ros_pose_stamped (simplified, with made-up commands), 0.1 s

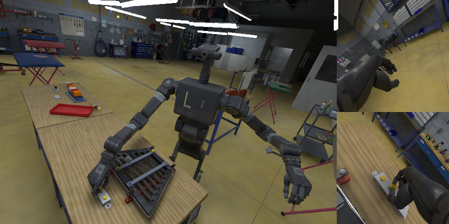R 653 -206 888, 0 -1 -100, 100 6 0, 4, tips 18 33 106, 18 59 108, 7 44 64, -10 42 57, -21 41 52. L 333 565 1042, 36 9 -93, -90 -24 -37, 23, tips 16 -28 125, 24 -65 126, 6 -65 125, -10 -40 66, -22 -39 60. Base. Camera 1014 218 1587, -84 -35 -43, -44 88 15
right_pose: {position: {x: 0.6535, y: -0.2057, z: 0.8876}, orientation: {x: 0.687, y: 0.727, z: -0.003, w: 0.002}}
right_gripper: {position: 0.0039}
right_thumb: {thumb_x: 0.0176, thumb_y: 0.0330, thumb_z: 0.1060}
right_index: {index_x: 0.0181, index_y: 0.0594, index_z: 0.1081}
right_middle: {middle_x: 0.0065, middle_y: 0.0443, middle_z: 0.0636}
right_ring: {ring_x: -0.0099, ring_y: 0.0415, ring_z: 0.0570}
right_little: {little_x: -0.0214, little_y: 0.0406, little_z: 0.0515}
left_pose: {position: {x: 0.3329, y: 0.5652, z: 1.0423}, orientation: {x: -0.778, y: 0.600, z: -0.118, w: 0.148}}
left_gripper: {position: 0.0228}
left_thumb: {thumb_x: 0.0155, thumb_y: -0.0276, thumb_z: 0.1246}
left_index: {index_x: 0.0237, index_y: -0.0654, index_z: 0.1257}
left_middle: {middle_x: 0.0063, middle_y: -0.0654, middle_z: 0.1253}
left_ring: {ring_x: -0.0097, ring_y: -0.0401, ring_z: 0.0661}
left_little: {little_x: -0.0216, little_y: -0.0392, little_z: 0.0599}
base: {forward: 0.0000, left: 0.0000, turn_left: 0.000}

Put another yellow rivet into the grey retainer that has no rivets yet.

right_pose: {position: {x: 0.6527, y: -0.2052, z: 0.9093}, orientation: {x: 0.685, y: 0.728, z: -0.002, w: 0.003}}
right_gripper: {position: 0.0000}
right_thumb: {thumb_x: 0.0182, thumb_y: 0.0374, thumb_z: 0.1038}
right_index: {index_x: 0.0192, index_y: 0.0528, index_z: 0.1053}
right_middle: {middle_x: 0.0065, middle_y: 0.0449, middle_z: 0.0630}
right_ring: {ring_x: -0.0100, ring_y: 0.0416, ring_z: 0.0569}
right_little: {little_x: -0.0211, little_y: 0.0407, little_z: 0.0512}
left_pose: {position: {x: 0.3326, y: 0.5652, z: 1.0424}, orientation: {x: -0.777, y: 0.600, z: -0.118, w: 0.148}}
left_gripper: {position: 0.0227}
left_thumb: {thumb_x: 0.0154, thumb_y: -0.0269, thumb_z: 0.1244}
left_index: {index_x: 0.0237, index_y: -0.0653, index_z: 0.1257}
left_middle: {middle_x: 0.0061, middle_y: -0.0650, middle_z: 0.1253}
left_little: {little_x: -0.0214, little_y: -0.0392, little_z: 0.0600}
base: {forward: 0.0000, left: -0.0001, turn_left: 0.000}
